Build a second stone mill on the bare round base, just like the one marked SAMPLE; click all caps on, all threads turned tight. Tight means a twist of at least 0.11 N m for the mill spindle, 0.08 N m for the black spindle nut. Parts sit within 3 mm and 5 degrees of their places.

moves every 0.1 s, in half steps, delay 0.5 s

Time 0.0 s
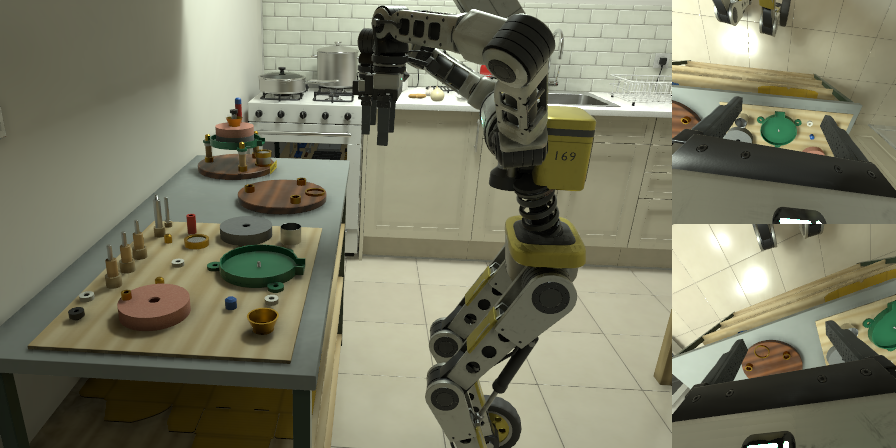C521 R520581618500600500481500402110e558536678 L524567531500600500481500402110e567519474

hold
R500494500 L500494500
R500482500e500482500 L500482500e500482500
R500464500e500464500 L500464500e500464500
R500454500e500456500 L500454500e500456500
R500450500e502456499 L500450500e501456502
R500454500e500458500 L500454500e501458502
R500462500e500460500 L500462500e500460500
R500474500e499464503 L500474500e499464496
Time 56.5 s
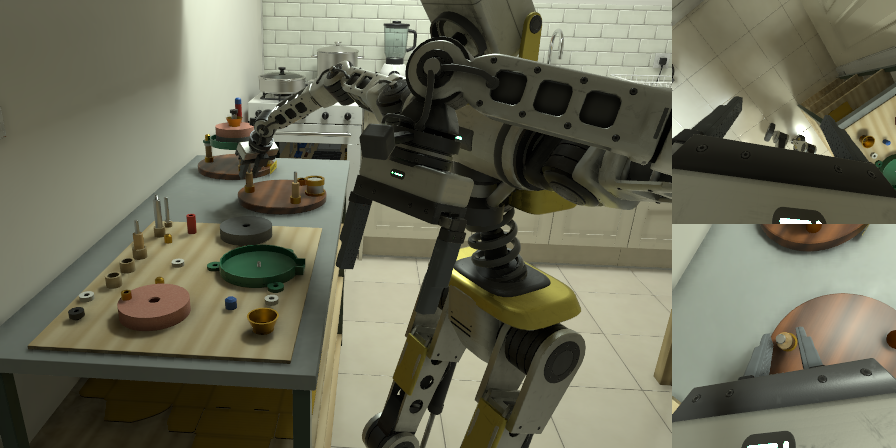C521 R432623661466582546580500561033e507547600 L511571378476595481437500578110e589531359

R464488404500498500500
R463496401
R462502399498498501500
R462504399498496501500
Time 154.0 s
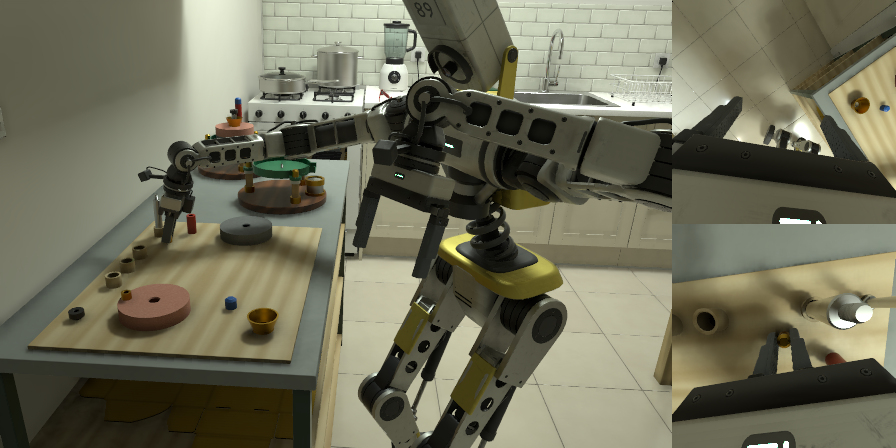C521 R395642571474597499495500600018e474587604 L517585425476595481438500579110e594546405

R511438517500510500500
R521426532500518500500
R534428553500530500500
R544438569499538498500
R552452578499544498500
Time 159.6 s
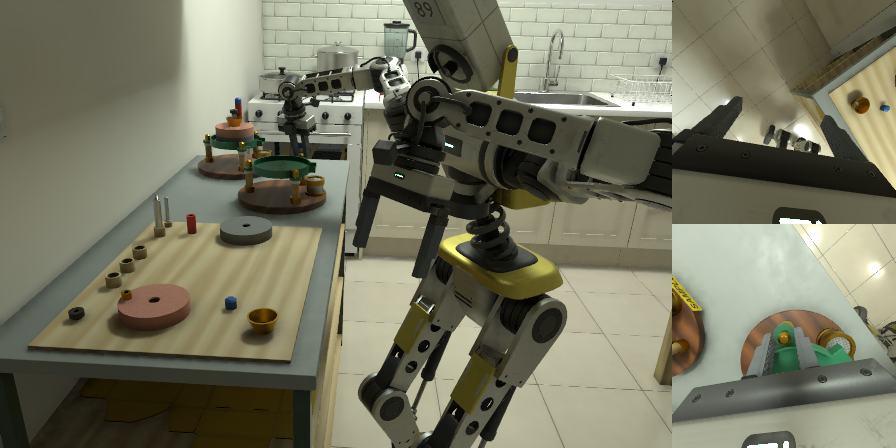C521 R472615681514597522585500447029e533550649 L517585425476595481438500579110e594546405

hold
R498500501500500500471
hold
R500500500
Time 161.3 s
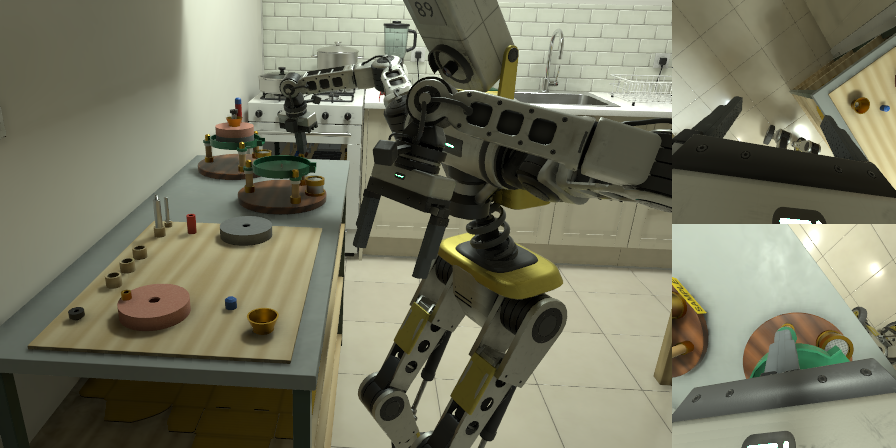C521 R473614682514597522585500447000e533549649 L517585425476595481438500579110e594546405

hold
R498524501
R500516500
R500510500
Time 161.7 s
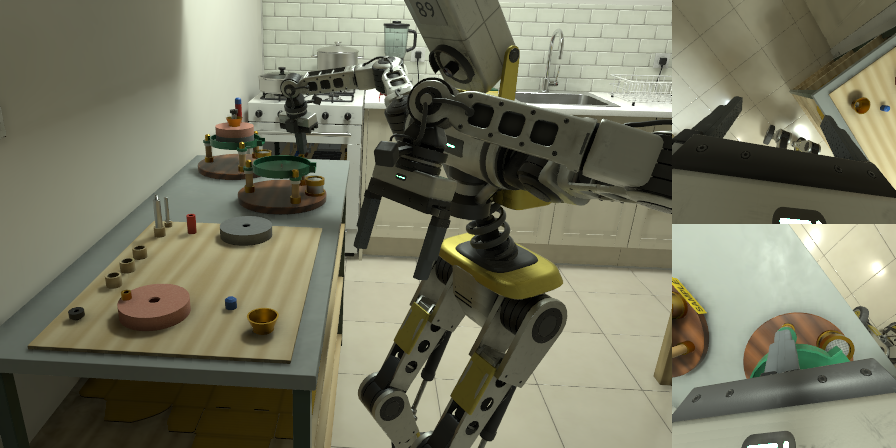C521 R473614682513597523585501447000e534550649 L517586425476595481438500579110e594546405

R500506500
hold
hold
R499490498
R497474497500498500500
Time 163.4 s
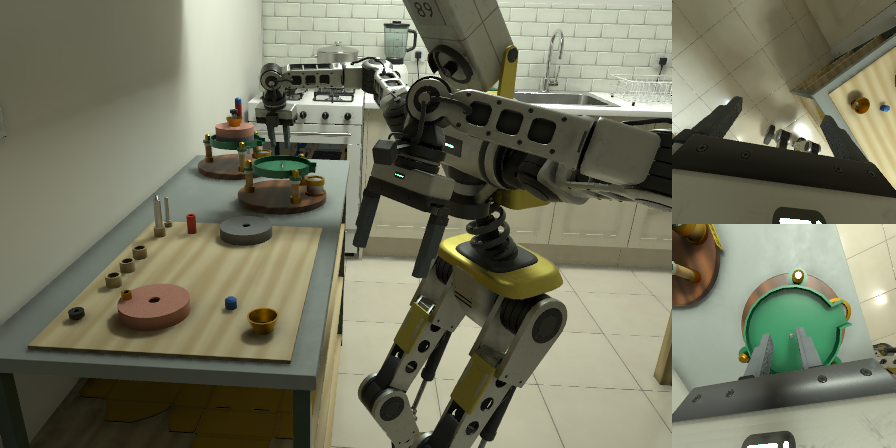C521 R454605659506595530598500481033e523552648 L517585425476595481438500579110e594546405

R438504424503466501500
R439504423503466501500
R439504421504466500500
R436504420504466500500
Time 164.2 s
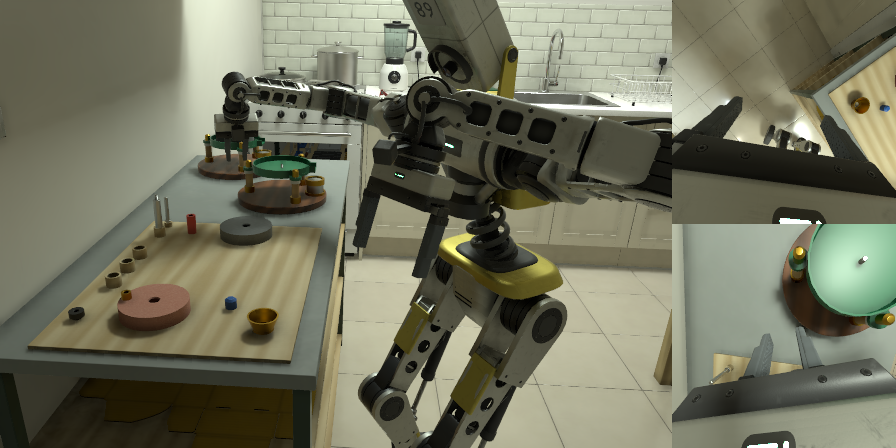C521 R428606627490594534595500530033e500567640 L517585425476595481438500579110e594546405

R438504419501466504500
R438504419501466504500
R439506423501466504500
R443510426501468504500
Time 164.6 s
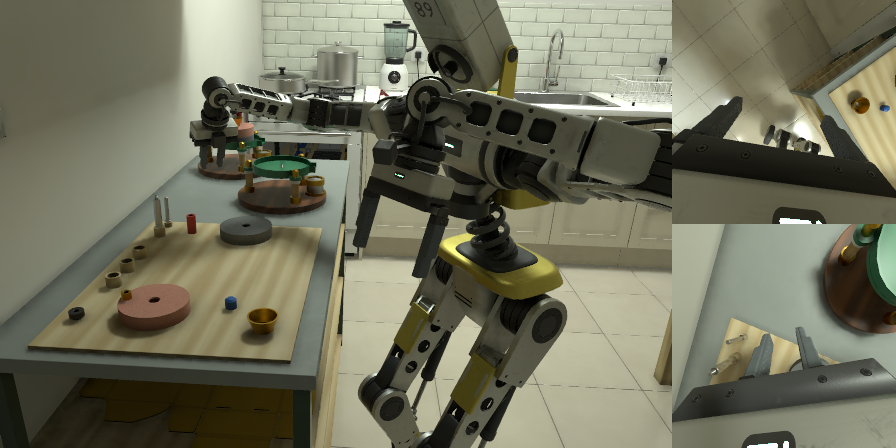C521 R414606609480593532584499554033e487574629 L517585425476595481438500579110e594546405

R454514439501474504500
R467514455501482504500
R480514476501490502500
R489512489501494502500
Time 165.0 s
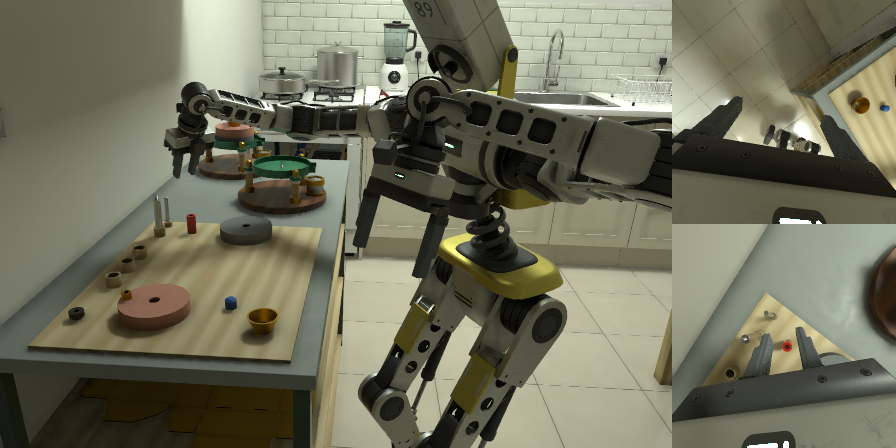C521 R401607592471592527568500574033e477577615 L517585425476595481438500579110e594546405

hold
R499502498
hold
hold
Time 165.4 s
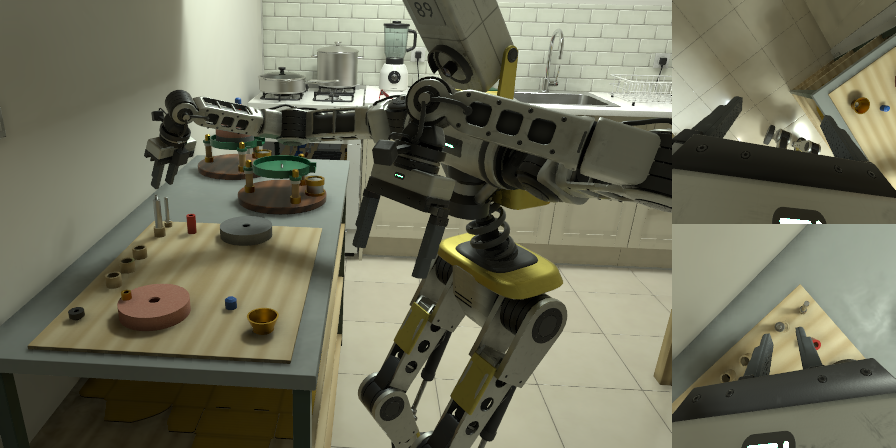C521 R391610580464591523554500584033e471578604 L517585425476595481438500579110e594546405

R488510509
R477522513
R478536511497500499500
R488546507
R495550504500500500500
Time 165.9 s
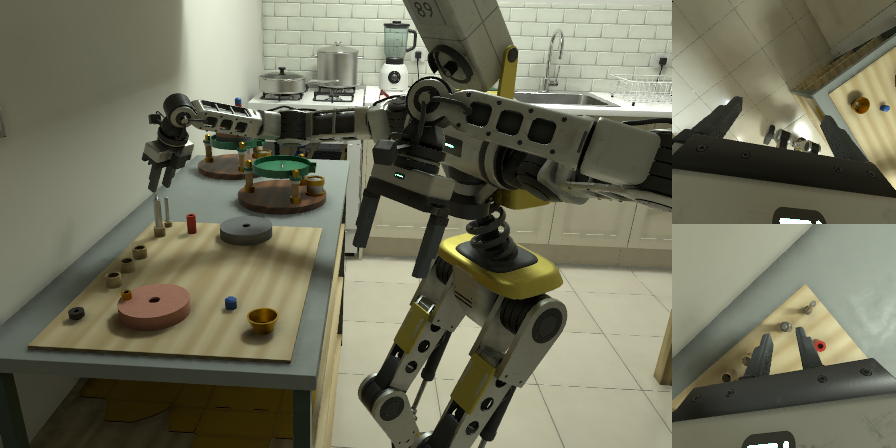C521 R391611579464590522552500585033e471578603 L517585425476595481438500579110e594546405

R498546501
R500532500
R500518500
R500508500
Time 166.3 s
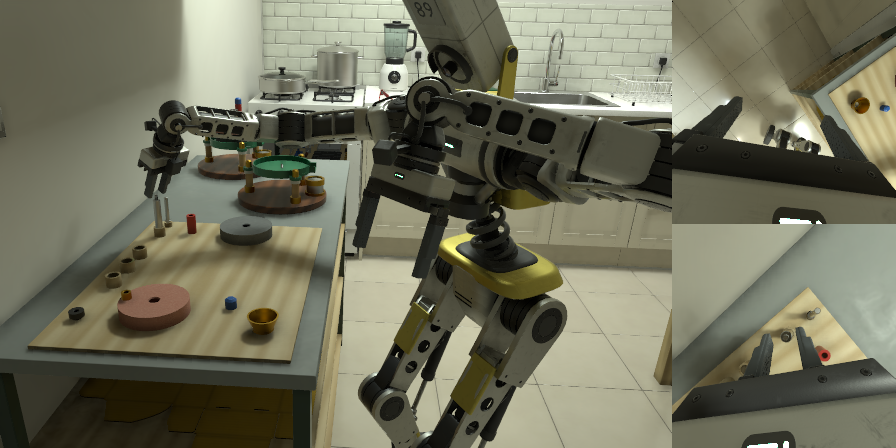C521 R387617581464591522552500585033e470579601 L517585425476595481438500579110e594546405

hold
hold
R500500500500500500467
hold
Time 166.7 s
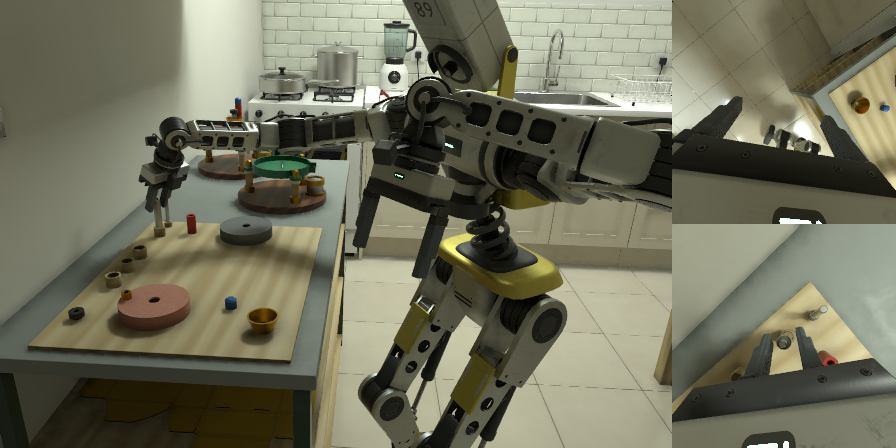C521 R386626581464591522552500585033e471582600 L517585425476595481438500579110e594546405

hold
hold
hold
hold
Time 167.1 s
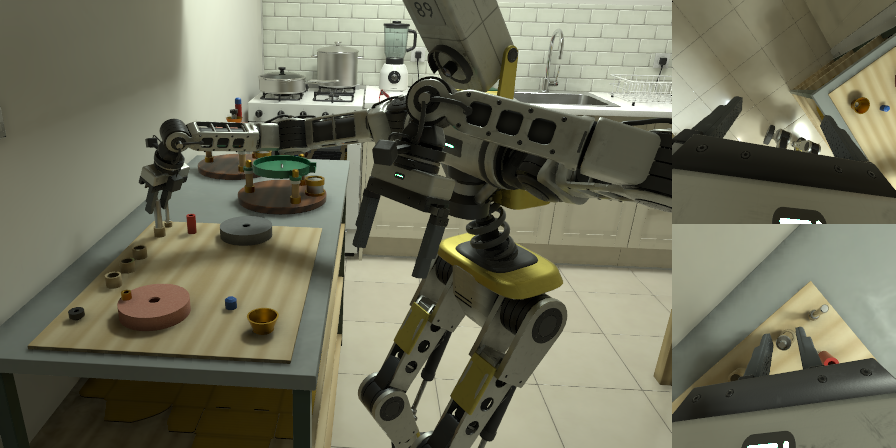C521 R386626581464591522552500585030e471583600 L517585425476595481438500579110e594546405

R500480500
R500460500
R503448503
R511446511
R530446531
R550448549500502500500
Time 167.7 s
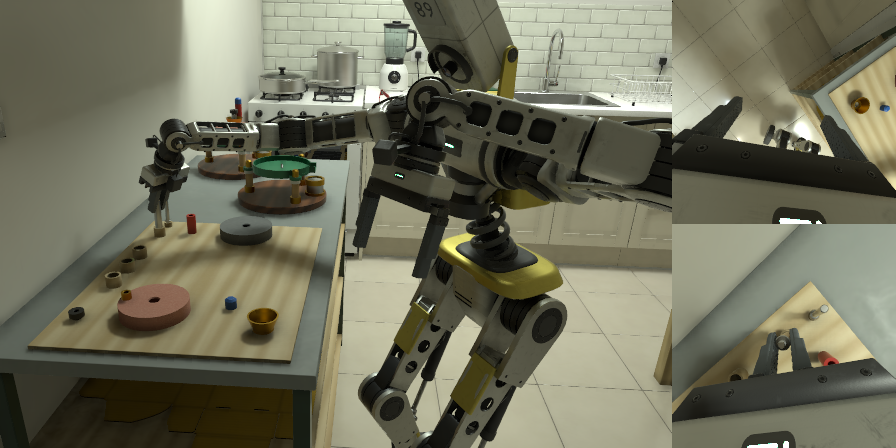C521 R386625581464591522552500585017e471582600 L517585425476595481438500579110e594546405

R564458565
R571464571500502500500
R575470576
R575474576499502498500
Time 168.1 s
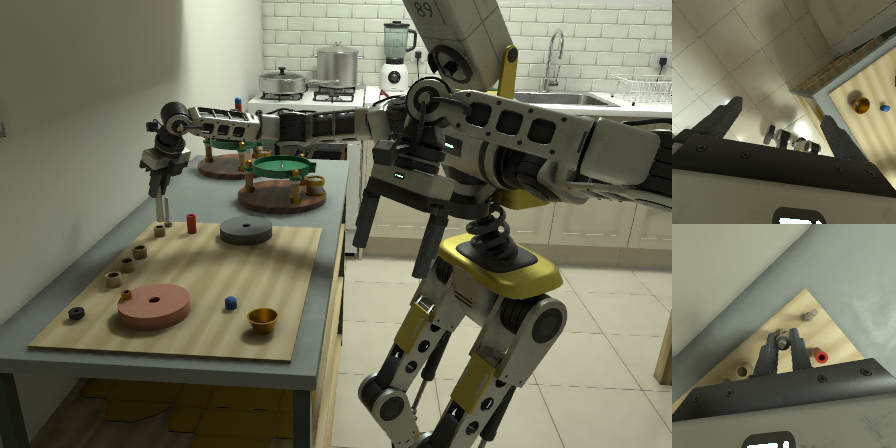C521 R388615583464591522552500585017e471579602 L517585425476595481438500579110e594546405

R575476576
R575476576499502498500
R575474576
R575476576500504500500
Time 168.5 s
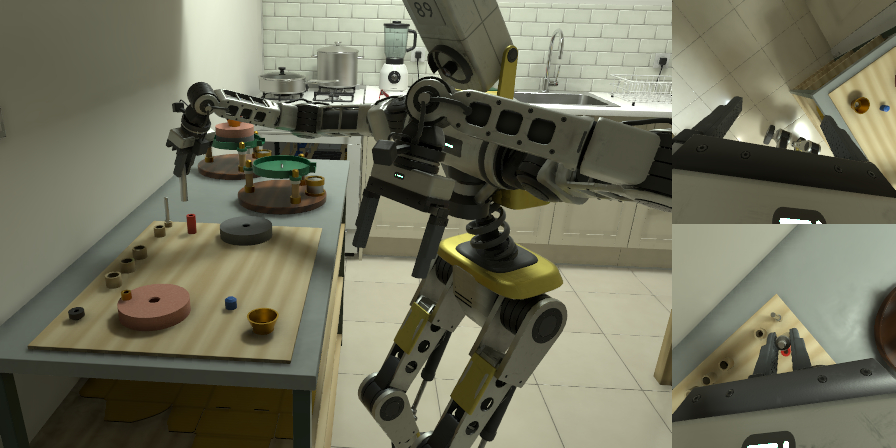C521 R402606597463590522553501585017e479577619 L517585425476595481438500579110e594546405

R575476576
R575476576e600442536
R575474576499502498500e598452526
R574476574e597462517
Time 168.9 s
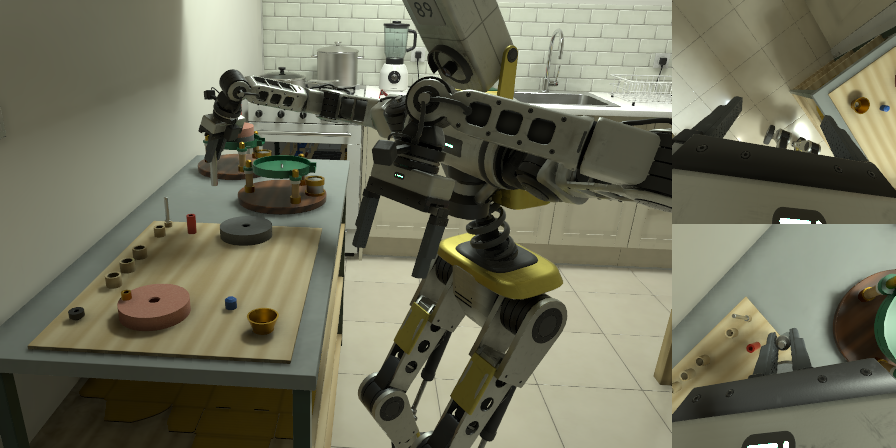C521 R421600615464591522554501584017e500566640 L517585425476595481438500579110e594546405

R574478574500502500500
R575480576
R574488574500502500500
R570498567
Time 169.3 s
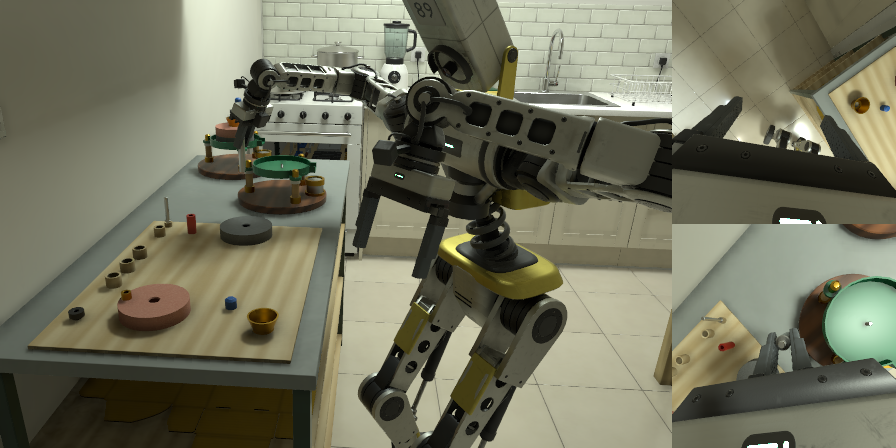C521 R435596630464591523556501583017e517556647 L517585425476595481438500579110e594546405

R553510552499502498500
R536520535e535508497
R516520519
R505514507
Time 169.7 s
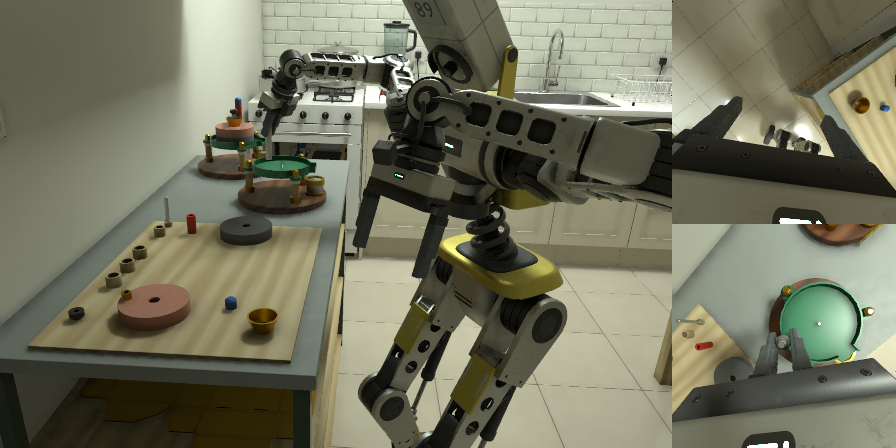C521 R452591646465591523557501582017e539548649 L517585425476595481438500579110e594546405

R503506501
hold
hold
hold
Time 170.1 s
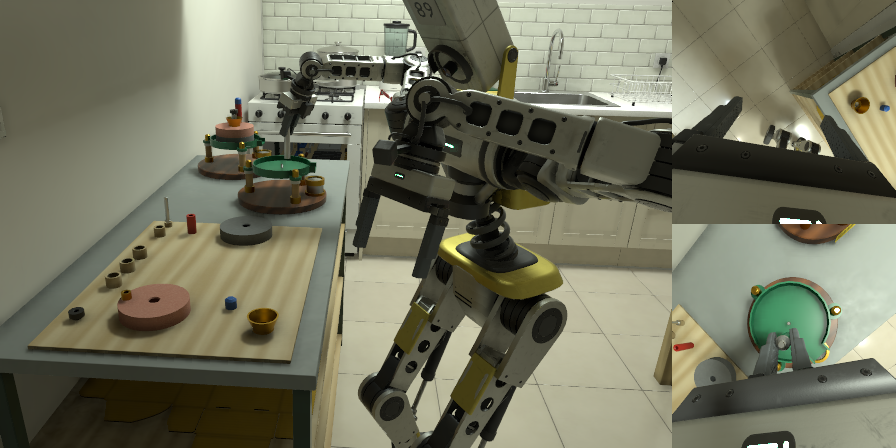C521 R462595656465591523558501582017e552548648 L517585425476595481438500579110e594546405

R484502508503500501500
R471506518
R472514517
R485518510
R493516505
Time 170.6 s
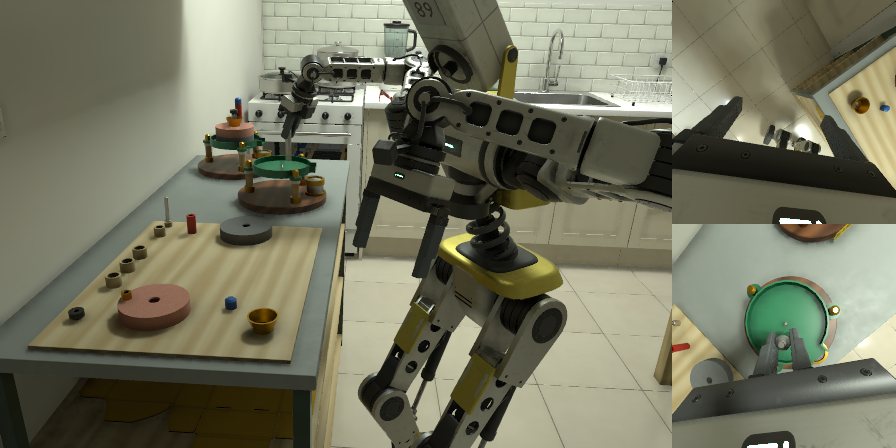C521 R462596656466591523558501582017e553548648 L517585425476595481438500579110e594546405

R498516501
R500514500
R500512500
hold
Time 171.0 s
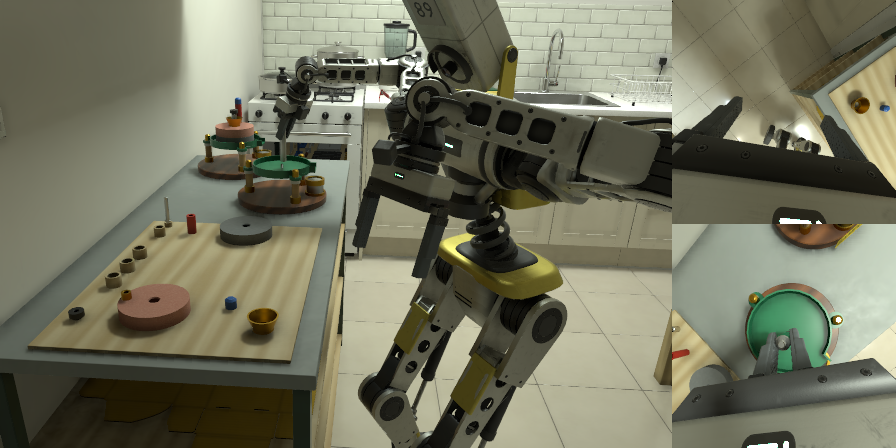C521 R458598659465591524558500582017e549549649 L517585425476595481438500579110e594546405

hold
hold
R500504500500514500500
R500504500500528500500
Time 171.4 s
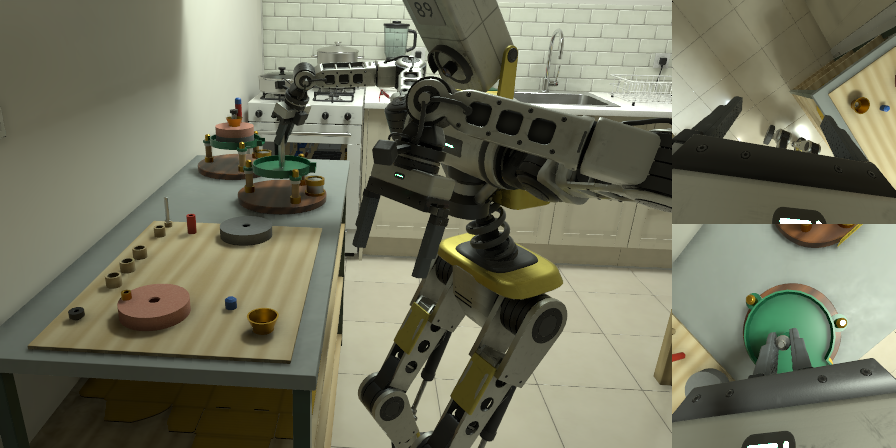C521 R457602660465591524558500582017e548549649 L517585425476595481438500579110e594546405

R500504500500532500500
R500504500500532500500e479502502
R500504500500532500500
R500504500500530500500
R500504500500520500500
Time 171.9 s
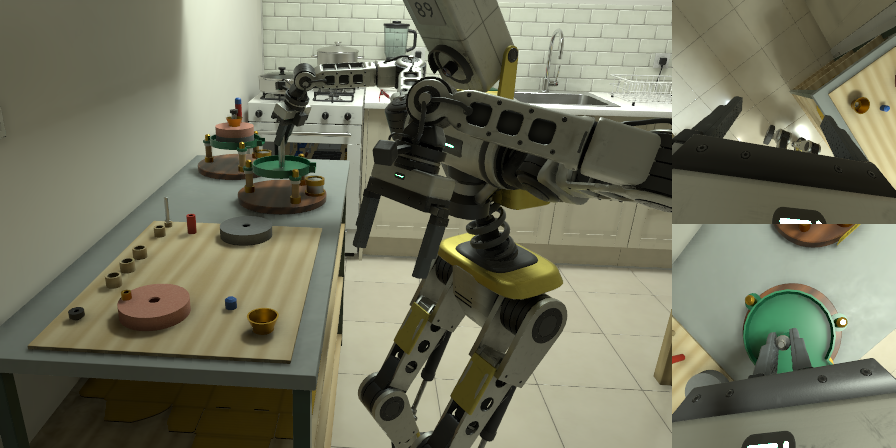C521 R457602660466590526561500579017e548549649 L517585425476595481438500579110e594546405

hold
hold
R498504501500500500513
hold
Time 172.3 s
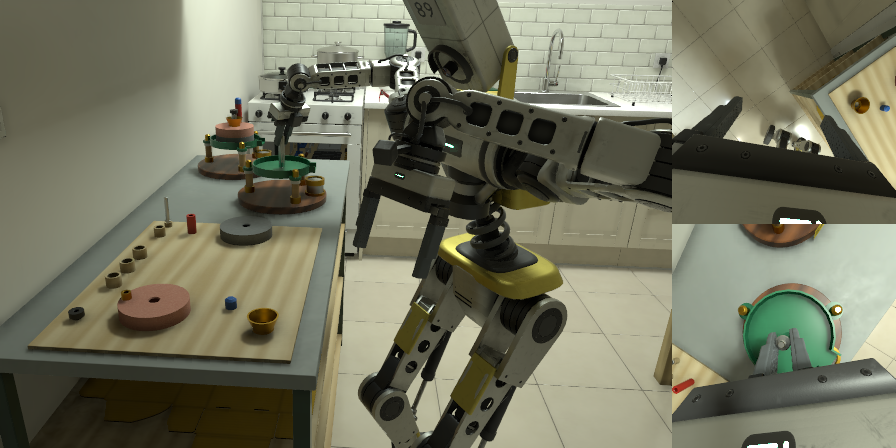C521 R457602660473590533578500562017e544548649 L517585425476595481438500579110e594546405

hold
hold
R501500497500494500500
R499500498496460495500
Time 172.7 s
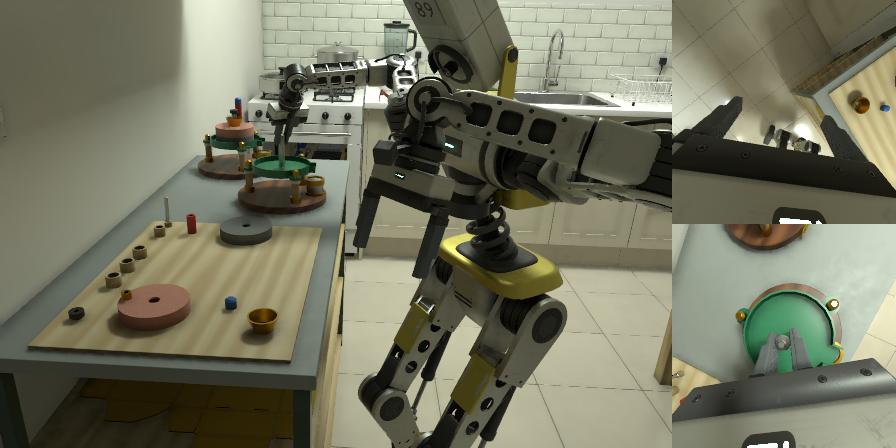C521 R457602660476590535583500555017e542548649 L517585425476595481438500579110e594546405

R499500498490426491500e529514502
R501500497490410487500
R500502496492406486500
R499502496496406484500e487522505
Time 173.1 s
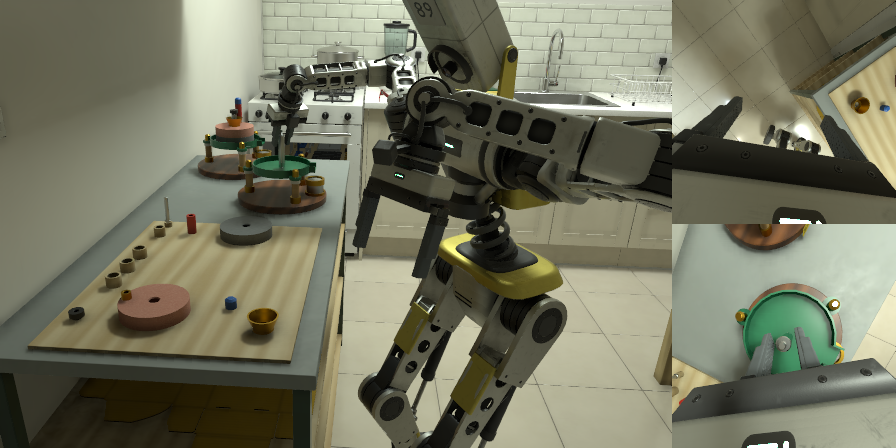C521 R457602660476590535583500555030e542548649 L517585425476595481438500579110e594546405

R501500497498406484500
R501500497500406485500
R501500497505406485500
R502500499507406484500e455512501
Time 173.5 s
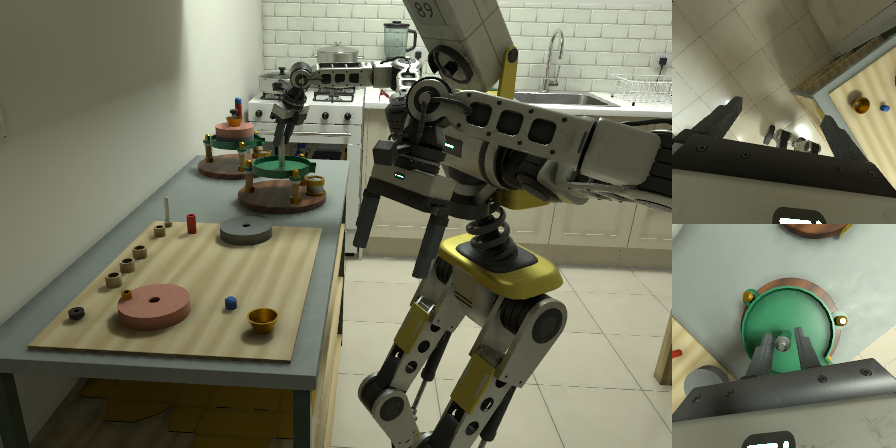C521 R457602660470594518550500587030e546550649 L517585425476595481438500579110e594546405

R502500499509406486500
R502502499511406489500
R503502501513406490500
R503500501516406492500e478506498
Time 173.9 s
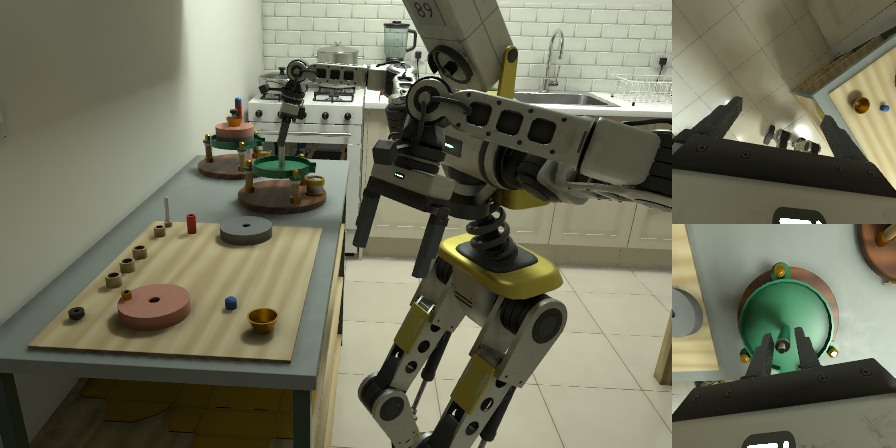C521 R457602659477597496482500598030e541554650 L517585425476595481438500579110e594546405

R501500502516406496500
R501500502510408498500
R500500500504408500500
R499500498503406501500
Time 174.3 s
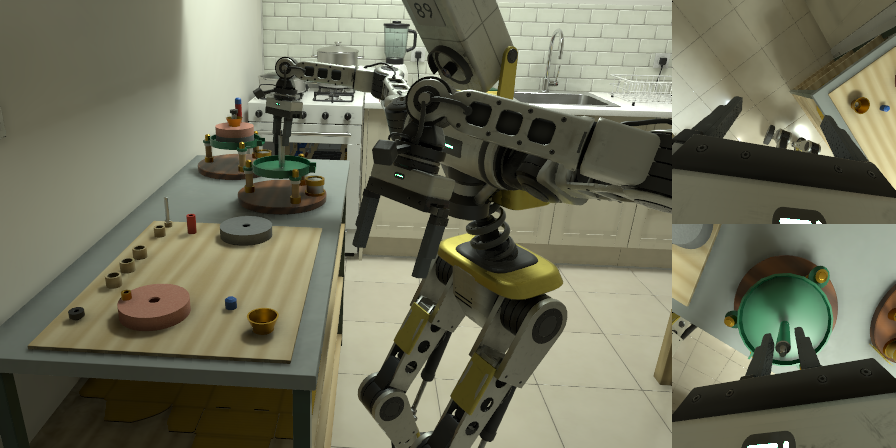C521 R458603659492599491422499563030e533555650 L517585425476595481438500579110e594546405

R500500500500406500500e500506500
R500500500500406500500
R498500501500414500470
R501500502500446500500
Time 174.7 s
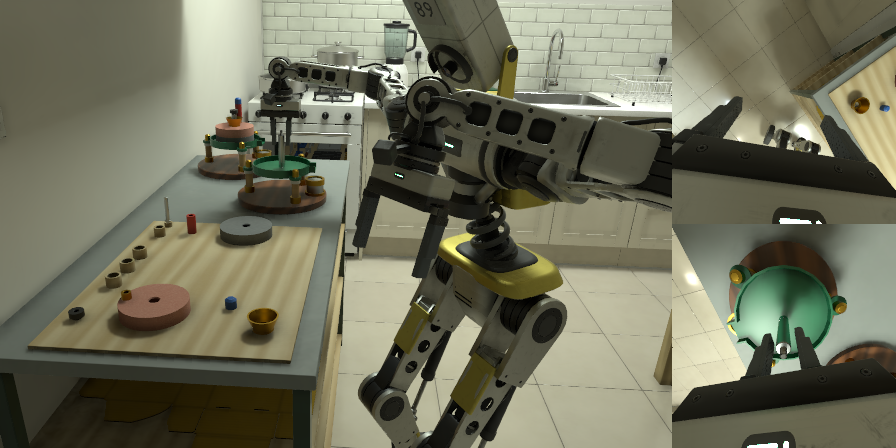C521 R458603659500600499401500489030e529556650 L517585425476595481438500579110e594546405

hold
hold
R500500500500500500500
hold
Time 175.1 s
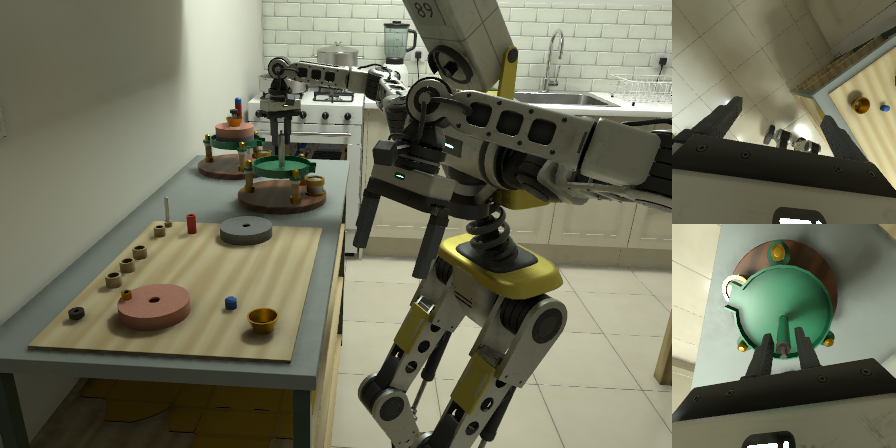C521 R458603659500600499426499433030e529556650 L517585425476595481438500579110e594546405

hold
R500502500500544500500
R500502500500586500500e498502501
R500502500500600500500
R499502498500602500500
R499502498500602500500
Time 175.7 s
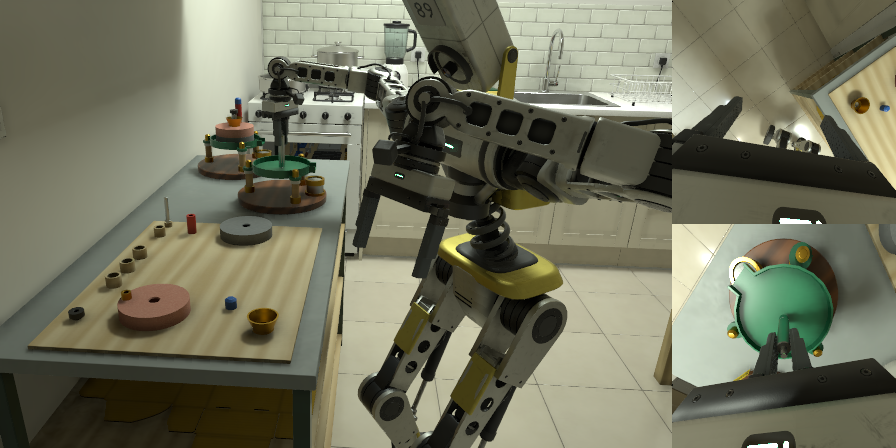C521 R458603659500600499444500417017e529556650 L517585425476595481438500579110e594546405

R499502498500602500500e498504501
R499502498500602500500
R497502499500602500500
R498504501500602500500
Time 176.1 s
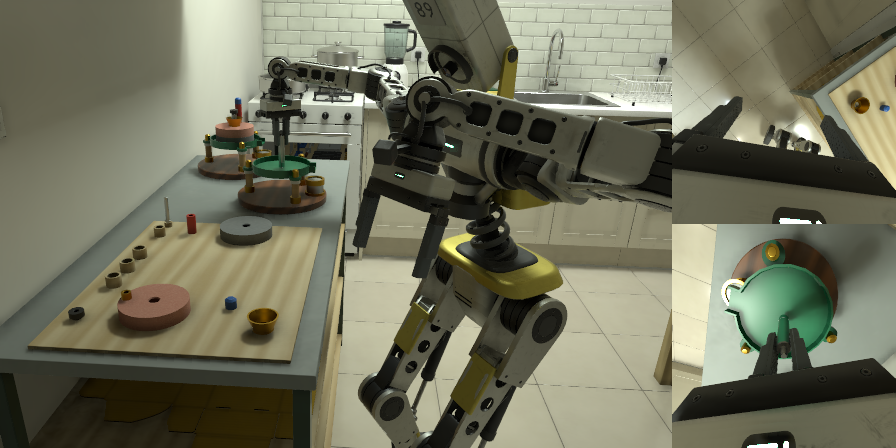C521 R458603659500600500411500455017e529556650 L517585425476595481438500579110e594546405

R498504501500602500500
R498504501500602500500e500500500
R498504501500602500500
R498504501500602500500
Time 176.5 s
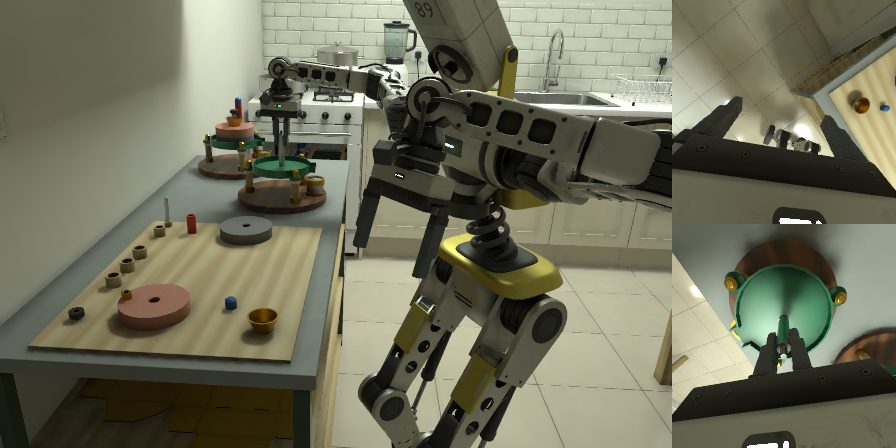C521 R458603659500600500408500539017e529556650 L517585425476595481438500579110e594546405

R498504501500604500500
R498504501500604500500e500500500
R498504501500602500500
R496504501500602500500
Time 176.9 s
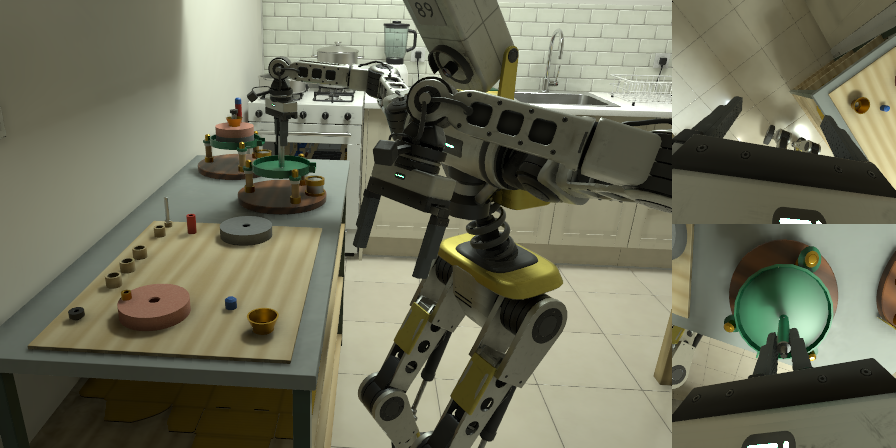C521 R458603659500600500452500588017e529555650 L517585425476595481438500579110e594546405

R497506503500602500500
R499506503500602500500e500500500
R499506503500604500500
R499506503500604500500
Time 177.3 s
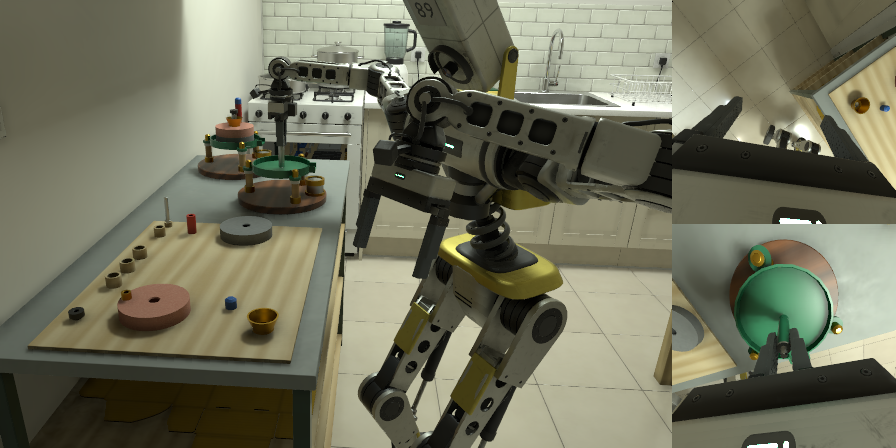C521 R458603659500600500527500596017e530554650 L517585425476595481438500579110e594546405

R499506503500602500500
R499506503500602500500e500500500
R499506503500602500500
R499506503500602500500
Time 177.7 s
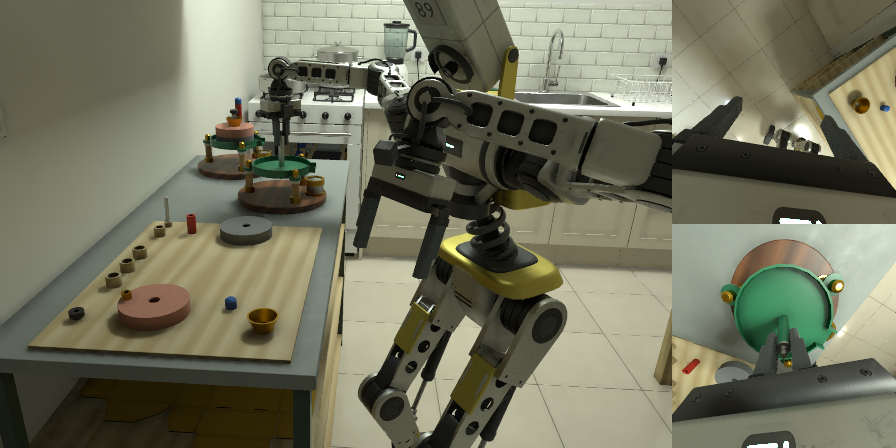C521 R458603659500600500586500550017e529553649 L517585425476595481438500579110e594546405

R501506502500604500500
R501508502500604500500e500498500
R501508502499596498500e500502500
R501508502499560498500
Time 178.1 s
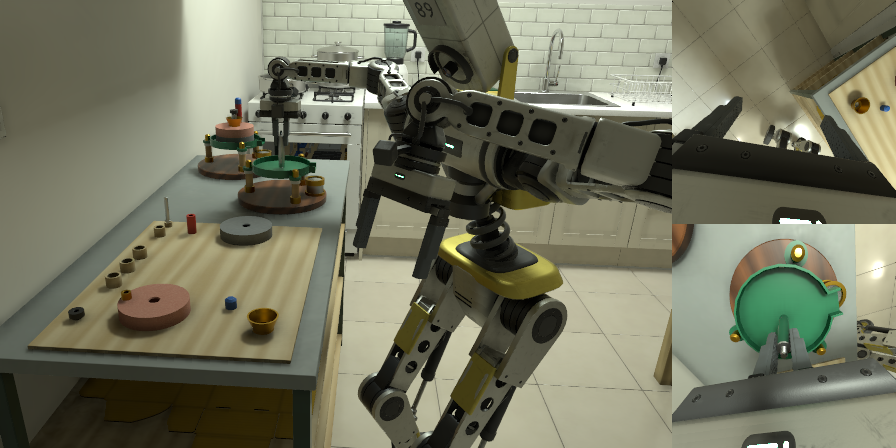C521 R458603659500600500594500467017e529552649 L517585425476595481438500579110e594546405

hold
hold
hold
R501508502500500500513
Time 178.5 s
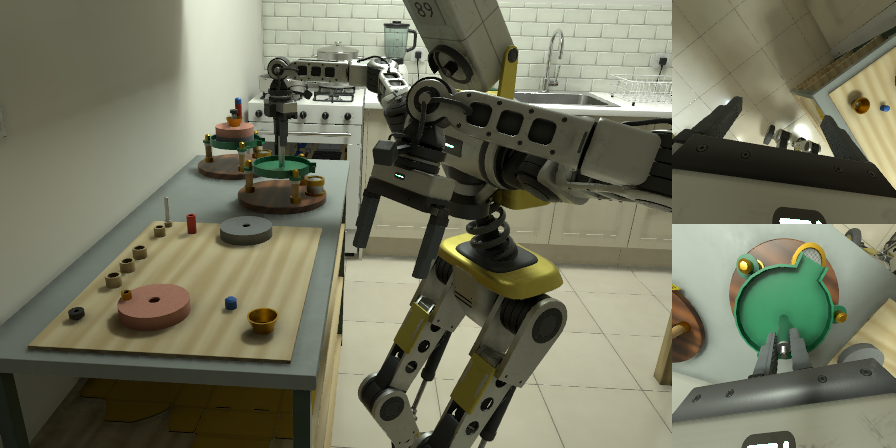C521 R458603659500600500544500410017e529551649 L517585425476595481438500579110e594546405

hold
hold
hold
R500498500500476500500
